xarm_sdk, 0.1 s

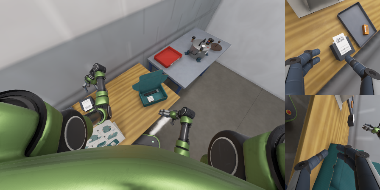R 361 -125 122, 17 85 -50, 10 49 87, 21, tips 0 -20 146, 12 18 147, -12 18 147. L 456 502 213, -45 16 -88, -10 97 23, 63, tips 0 40 145, 12 -39 146, -12 -39 147. Base. Camera 96 9 952, 46 6 -89, 12 -99 0
right.set_servo_cartesian([361.0, -125.1, 121.9, 119.9, -0.1, 168.4])
right.set_gripper_position(140)
right.move_thumb(0.0, -19.6, 145.6)
right.move_index(11.5, 18.3, 146.5)
right.move_middle(-11.5, 18.2, 146.7)
left.set_servo_cartesian([456.1, 502.2, 212.9, 165.3, -24.8, -168.1])
left.set_gripper_position(422)
left.move_thumb(0.0, 40.4, 145.0)
left.move_index(11.5, -39.2, 146.4)
left.move_middle(-11.5, -39.2, 146.6)
base.move(0.0, 0.0, 0.0)

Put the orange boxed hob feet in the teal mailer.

right.set_servo_cartesian([361.1, -125.2, 121.8, 119.9, -0.1, 168.4])
right.move_index(11.5, 17.6, 146.5)
right.move_middle(-11.5, 18.5, 146.8)
left.set_servo_cartesian([430.4, 565.3, 194.2, 171.9, -25.0, -172.2])
left.set_gripper_position(409)
left.move_thumb(0.0, 39.8, 145.0)
left.move_index(11.5, -38.6, 146.4)
left.move_middle(-11.5, -38.9, 146.5)
